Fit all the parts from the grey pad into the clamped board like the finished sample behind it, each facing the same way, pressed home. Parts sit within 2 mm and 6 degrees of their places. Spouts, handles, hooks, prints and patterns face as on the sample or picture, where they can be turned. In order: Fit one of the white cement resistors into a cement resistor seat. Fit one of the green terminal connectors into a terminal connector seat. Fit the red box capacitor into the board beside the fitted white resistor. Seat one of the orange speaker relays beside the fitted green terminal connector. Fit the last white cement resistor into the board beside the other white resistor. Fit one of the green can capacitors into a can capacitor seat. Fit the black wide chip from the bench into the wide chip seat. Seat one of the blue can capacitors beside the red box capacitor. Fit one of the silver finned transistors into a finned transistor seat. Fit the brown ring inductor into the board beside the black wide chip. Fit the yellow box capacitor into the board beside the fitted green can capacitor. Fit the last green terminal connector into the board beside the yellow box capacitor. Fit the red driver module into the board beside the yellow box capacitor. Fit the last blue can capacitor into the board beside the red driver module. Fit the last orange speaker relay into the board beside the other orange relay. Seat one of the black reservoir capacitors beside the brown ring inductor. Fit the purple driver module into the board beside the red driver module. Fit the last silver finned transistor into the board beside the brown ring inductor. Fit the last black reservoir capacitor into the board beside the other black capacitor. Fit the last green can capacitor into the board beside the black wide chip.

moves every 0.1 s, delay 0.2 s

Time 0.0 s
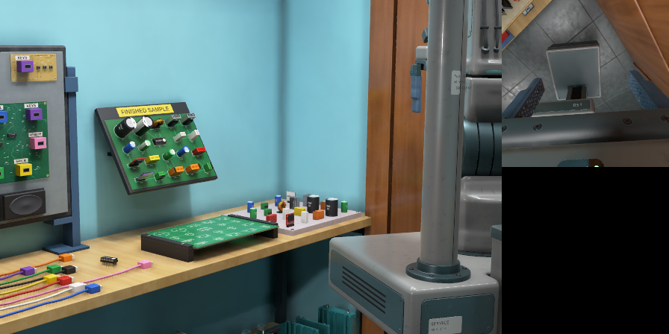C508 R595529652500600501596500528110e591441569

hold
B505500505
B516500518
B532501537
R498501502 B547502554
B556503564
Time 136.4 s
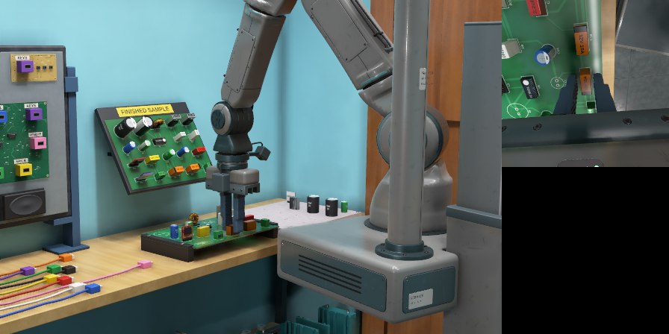C508 R488591650500600500575500434019e520457619

R500490500
R503484503500503500500
R508482509500507499500
R517486518501511499500
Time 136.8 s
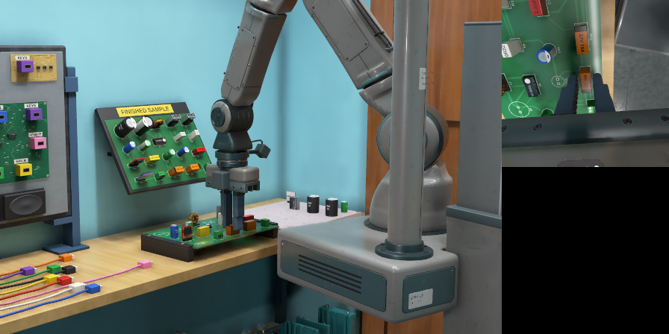C508 R488588650500600500575500433019e522455617

R525492529501514498500
R533498538501517498500
R536500543502518498500
R538501544502518498522
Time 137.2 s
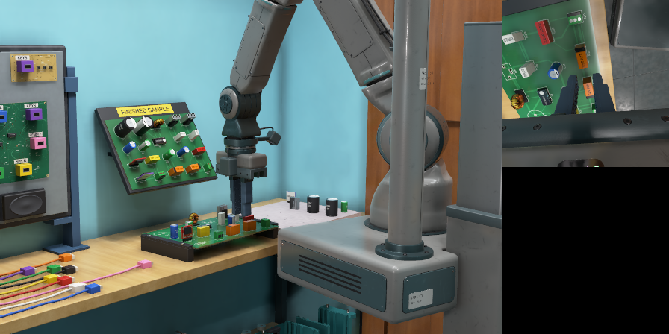C508 R495583659502600501562500422019e526454619

R538500544501518498500
R538500545501518498500
R538500545501518497500
R538500544501518497500
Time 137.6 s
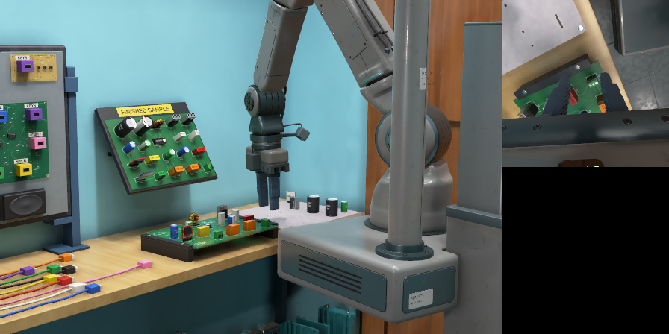C508 R509584675504600502543500410041e527455625

R538500544501518497500
R538500544501518498500
R538500544501517498500
R537500543501517497500
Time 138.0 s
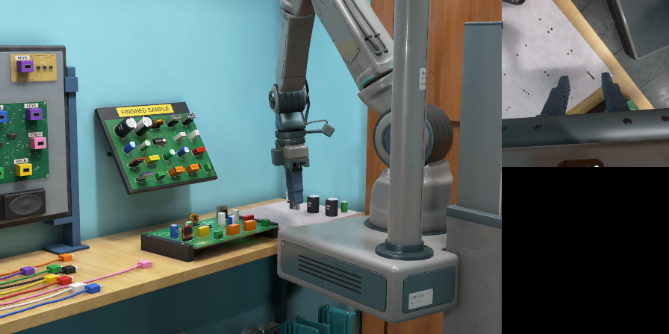C508 R527584695509600501515500401041e528460638

R535500541500518497500
R529501534500516498500
R522503525500513498500
R512504514500509498500
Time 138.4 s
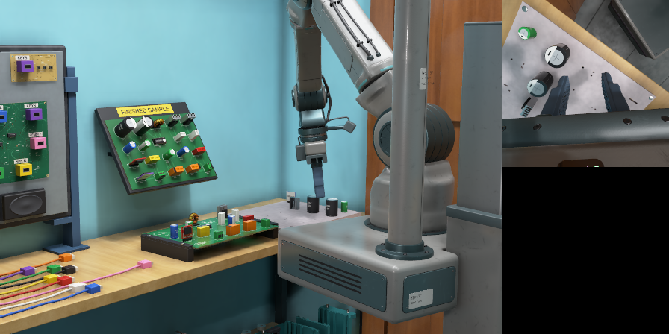C508 R540584711512599499493500400041e528465647

R504505505
R501504501501501500500
R501502500
hold
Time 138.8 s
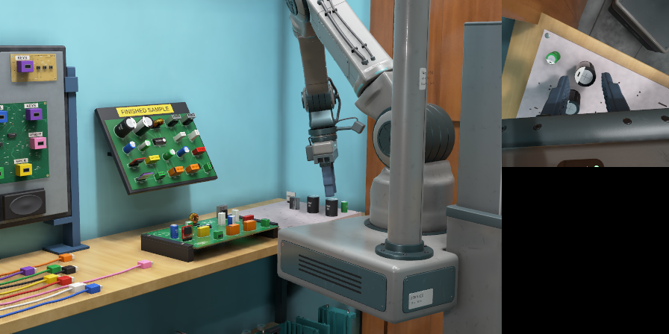C508 R546585718514599497480499402041e528470653

hold
hold
R500505499
R500510499
R500513499
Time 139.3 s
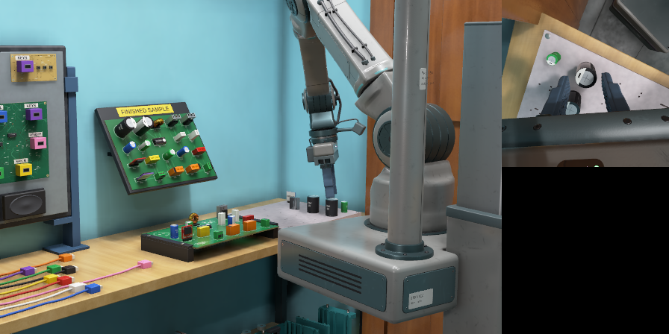C508 R546586718513599497480500402041e528471654

R500513500
R500510500
R500506500
hold
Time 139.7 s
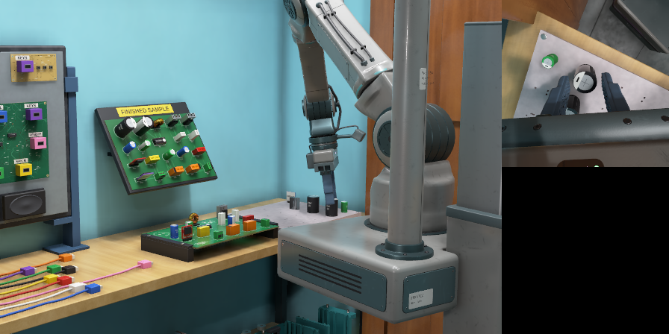C508 R546591718513599497480500402041e527473656

hold
R500500500500500500460
hold
hold
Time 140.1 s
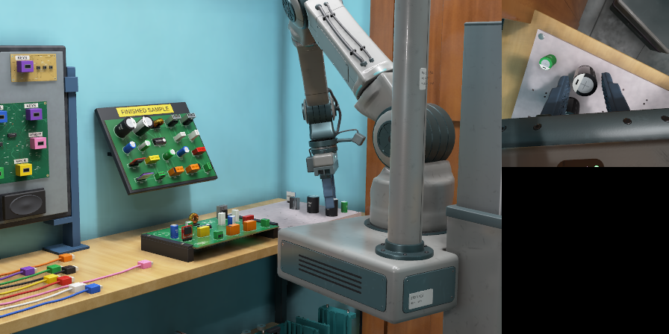C508 R546592718513599497480500402035e527473656

hold
R500499500
R500497500
R500494500
R500490500
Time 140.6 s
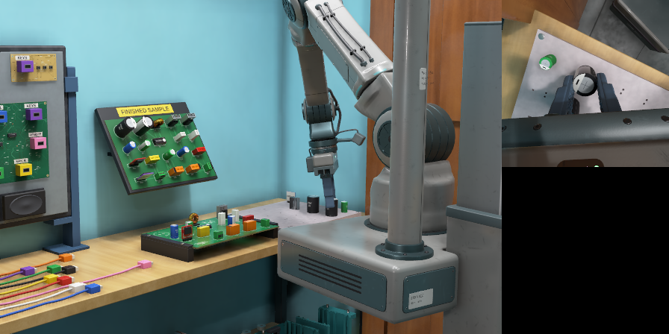C508 R546591718513599497480500402028e527473656

R500488500
R500491500
hold
hold
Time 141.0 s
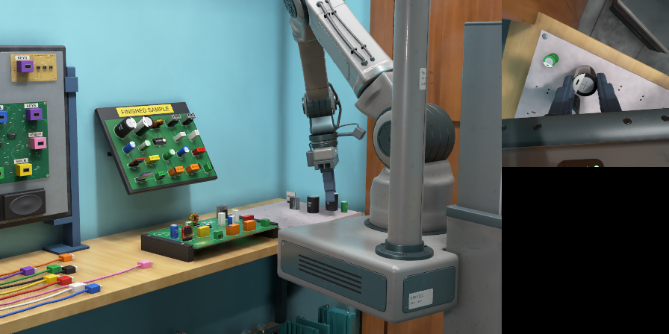C508 R546588718513599497480500402028e528472655

hold
hold
hold
R500501500
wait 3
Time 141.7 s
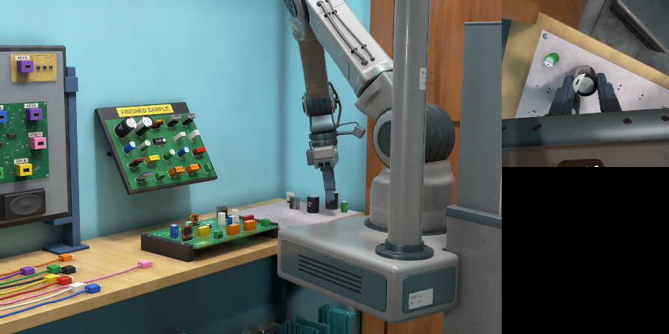C508 R546588718513599497480500402028e528471654

R499493499500499500500
R496484497500497500500
R488475492500489500500
R479471486500480500500
R468475478499468500500
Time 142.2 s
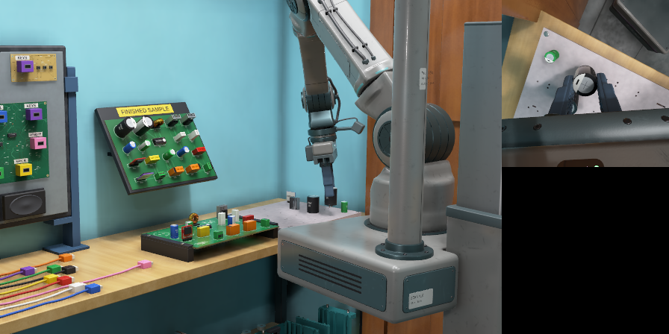C508 R545584717513599498483500401028e528470653

R460482473499460500500
R456491471500455500500
R455497470500453500500
R455500470499452500500
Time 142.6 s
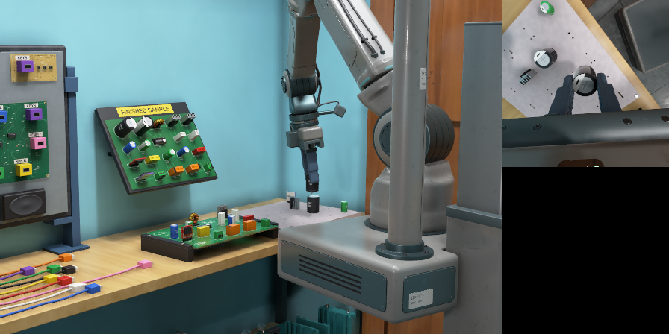C508 R531575708513599504530500405028e530460640

R455500470499453500500
R456500471500453501500
R455500470500452501500
R455500470499452500500
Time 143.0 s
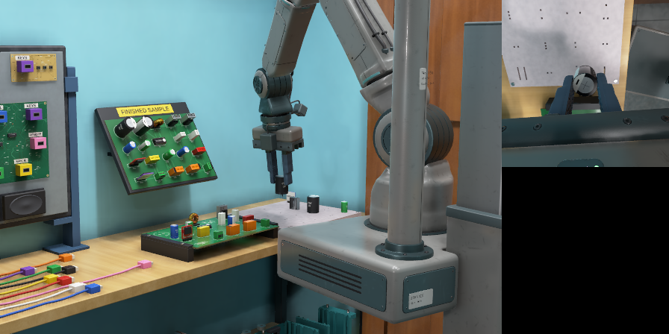C508 R512574695508599512583500445028e531455631

R455499470499453500500
R456500471499453501500
R456500470499452501500
R455500471500452501500
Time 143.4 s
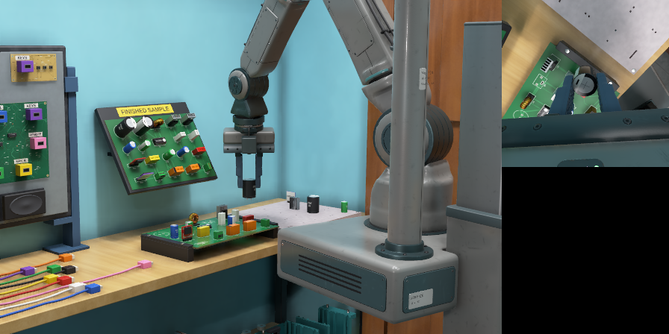C508 R492574681498599514598500518028e533453627

R455500470500453500500
R456500470500453500500
R457501471499454500500
R461504475499460501500
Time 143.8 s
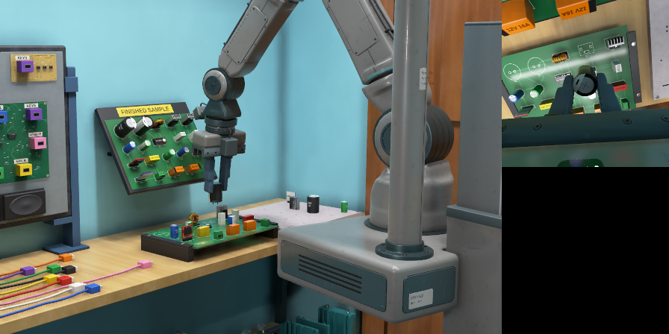C508 R473574669490599509565499576028e531454629

R467509479499469501500
R479516486500480501500
R489520492500489500500
R496519497
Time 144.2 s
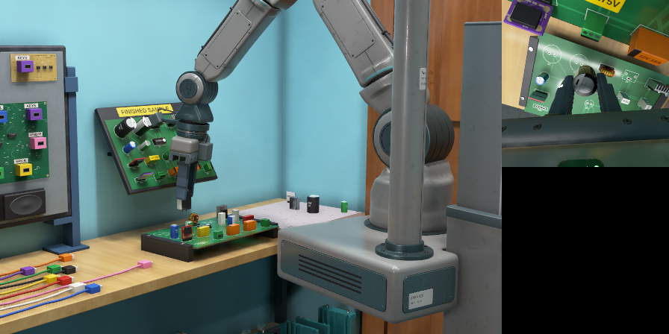C508 R461577661487599503527500596028e527458632

R499514499
R501508500
hold
R500500500
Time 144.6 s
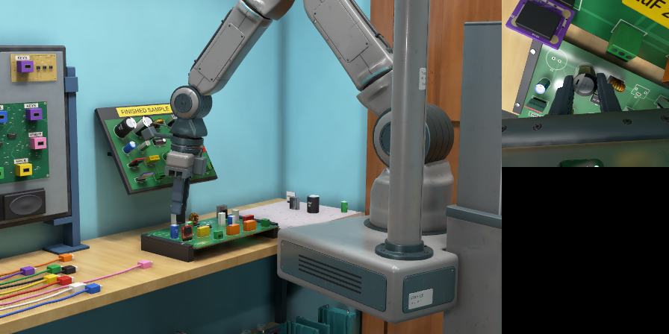C508 R459584659486599503521500598028e523462635

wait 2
R500502500
R500504501
R500505500
R500505500
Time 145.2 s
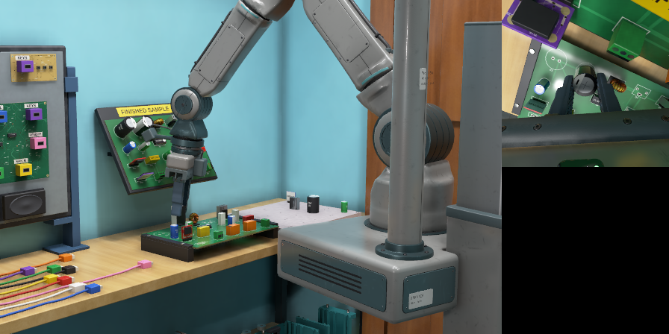C508 R459584659486599503521500598028e522462636

R500507500
R500511500
R499513500
R499515500
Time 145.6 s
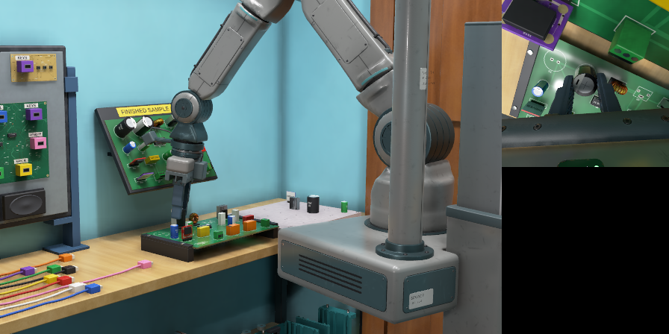C508 R459586659486599503521500598028e521463636

hold
R499512501500500500500
R500507501
R500503501
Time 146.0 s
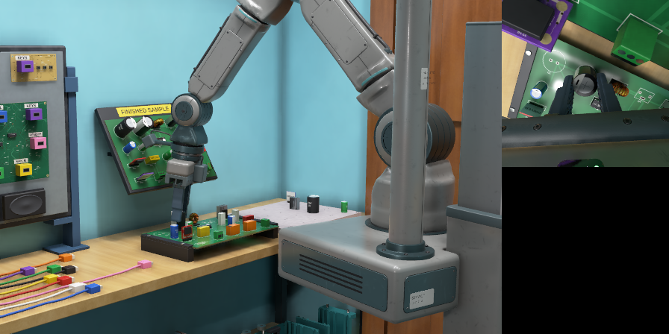C508 R459587659486599503521500598028e521464636

R500501500
R500499500
hold
R500498500
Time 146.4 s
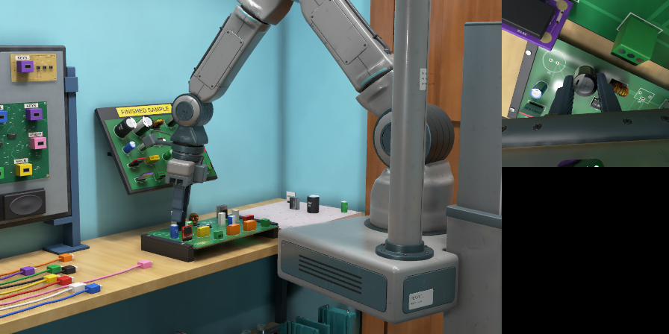C508 R459587659486599503521500598028e521463636

hold
hold
R500498500500500500510
R500498500500500500508
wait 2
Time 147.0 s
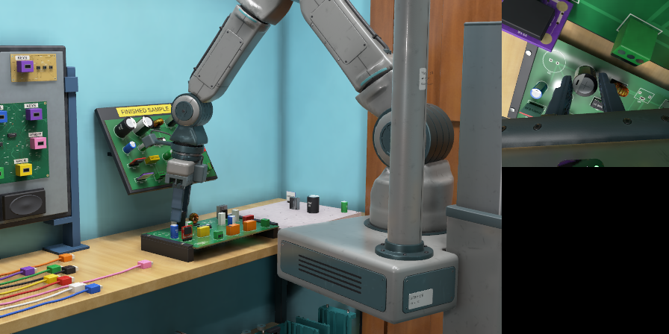C508 R459587659486599503521500598038e521463636

R500497500
R500490500
R500481501
R501473501
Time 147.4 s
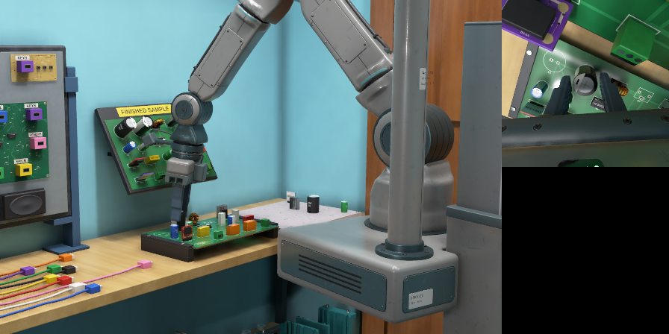C508 R459586659486599503521500598036e521463636

R504472505500501499500
R508476512499503499500
R515485522499505499500
R522493532499506499500
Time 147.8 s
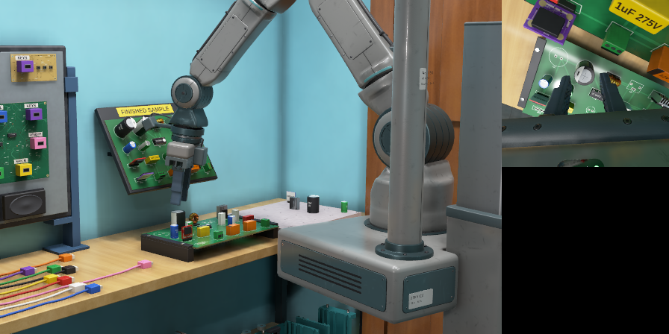C508 R460575661487599503522500598036e528458633

R526498538500506498500
R528500542500506498500
R528501542500506498481
R529501542499506498500
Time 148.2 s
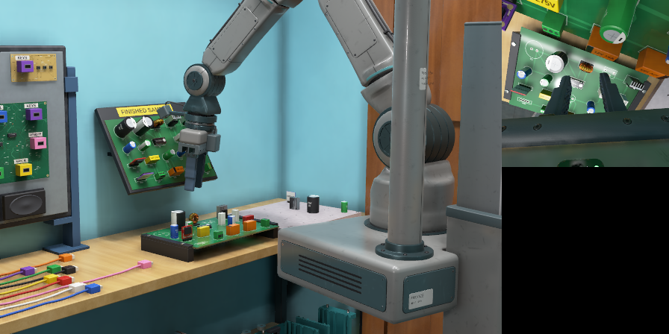C508 R467572672488599503529500596036e532457636

R529500542499506499500
R529500543499506499500
R529500542500506498500
R528500542500506498500
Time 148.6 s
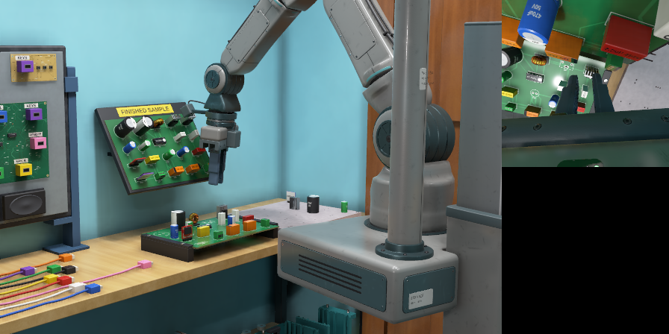C508 R479573689491600503537500593017e536459643

R528500542500506498500
R529500542499506499500
R529501542499506499500
R529500542500506499500
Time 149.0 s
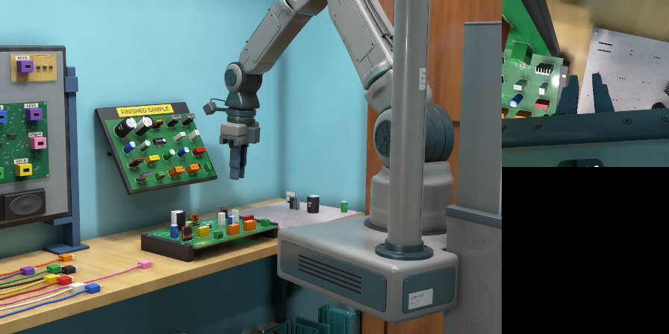C508 R492573709494600503546500589017e541463653

R529500542500507498500
R528500542499507498500
R528502543499506498500
R529504543499506499500
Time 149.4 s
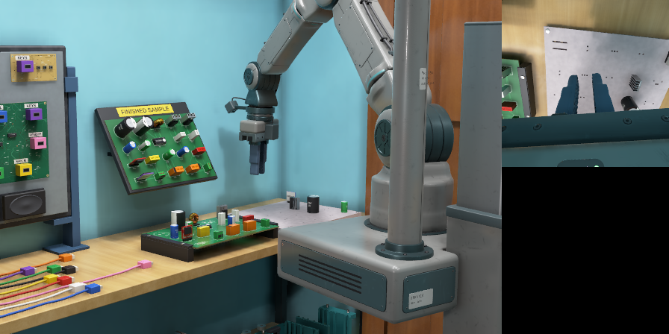C508 R504573726496600502554500584017e544469661

R528510542500506499500
R527518541500506499500
R525525537499506499500
R522528531499506499500
